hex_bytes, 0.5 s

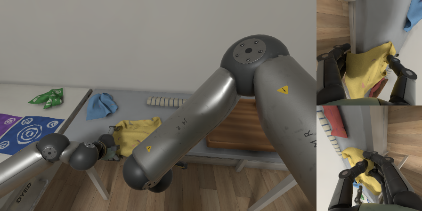R 0 536 344, 1 69 73, -12 72 -68, 0, tips 0 -9 145, 23 -6 144, 0 7 149, -23 -6 144. L -178 554 402, 13 69 71, 0 -72 70, 87, tips 0 53 145, 23 -52 147, 0 -52 146, -23 -51 147. Base. Camera 551, 0 65 76, 100 0 0

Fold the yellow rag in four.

800800800800800800FF08008008008008008008008008008008008007E58C56418008008004D5800800800800800800800800800800800800800800800
